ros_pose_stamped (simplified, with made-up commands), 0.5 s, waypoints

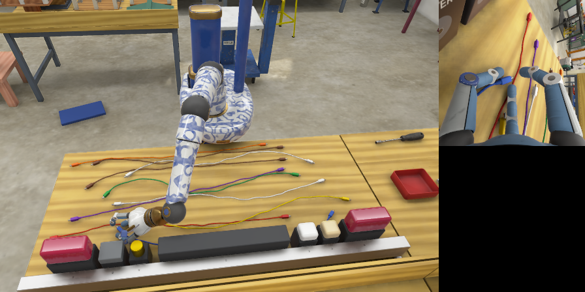R 583 -373 27, -20 -79 -58, -94 -2 35, 33, tips 0 -25 147, 21 12 147, -21 12 147. Base. Camera 1131 -116 962, -69 10 -72, 13 99 2
pose: {position: {x: 0.5829, y: -0.3731, z: 0.0270}, orientation: {x: 0.687, y: -0.562, z: 0.198, w: 0.416}}
gripper: {position: 0.0329}
thumb: {thumb_x: 0.0000, thumb_y: -0.0245, thumb_z: 0.1468}
index: {index_x: 0.0210, index_y: 0.0119, index_z: 0.1467}
middle: {middle_x: -0.0213, middle_y: 0.0124, middle_z: 0.1466}
base: {forward: 0.0000, left: 0.0000, turn_left: 0.000}

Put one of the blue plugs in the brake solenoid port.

pose: {position: {x: 0.5824, y: -0.3771, z: 0.0170}, orientation: {x: 0.687, y: -0.561, z: 0.200, w: 0.416}}
gripper: {position: 0.0154}
thumb: {thumb_x: 0.0000, thumb_y: -0.0131, thumb_z: 0.1465}
index: {index_x: 0.0110, index_y: 0.0069, index_z: 0.1467}
middle: {middle_x: -0.0120, middle_y: 0.0072, middle_z: 0.1467}
